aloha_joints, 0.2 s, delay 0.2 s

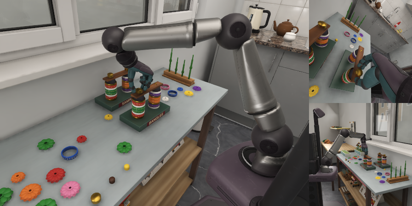R joints -22 36 34 69 -45 107 134, 488 245 162, 1 0 -100, 13 -99 0, 34, tips 14 22 124, 24 71 125, 6 71 124, -10 41 59, -22 40 54. Torso joints 467. Base. Camera -120 596 536, 69 -49 -53, -54 -84 8
[-0.383, 0.625, 0.586, 1.202, -0.793, 1.868, 2.340, 0.35, 0.014, 0.022, 0.124, 0.024, 0.071, 0.125, 0.006, 0.071, 0.124, -0.010, 0.041, 0.059, -0.022, 0.040, 0.054, 0.467, 0.000, 0.000, 0.000]

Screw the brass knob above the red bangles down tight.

[-0.222, 0.438, 0.722, 1.502, -0.930, 1.470, 1.875, 0.38, 0.014, 0.022, 0.124, 0.024, 0.072, 0.125, 0.006, 0.073, 0.125, -0.010, 0.040, 0.065, -0.021, 0.040, 0.059, 0.468, 0.000, 0.000, 0.000]
